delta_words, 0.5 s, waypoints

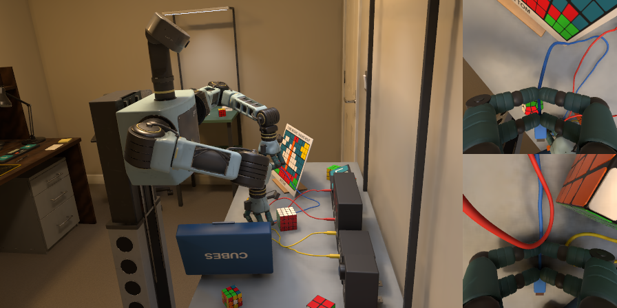R 44 708 1219, -2 100 -2, 49 0 -87, 0, tips 19 -5 109, 19 7 109, -19 7 108, -19 -7 108. L 111 566 1414, 0 100 0, 77 0 -64, 0, tips 19 5 110, 19 -7 110, -19 -6 109, -19 7 109. Base. Camera 701, -2 32 95, 100 8 0

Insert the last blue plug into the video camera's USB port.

R left 1 up 17 tipaway 0t500503498i500494496m500497499r500504497 L right 0t500495497i500507495m500505496r500495496 B500500500
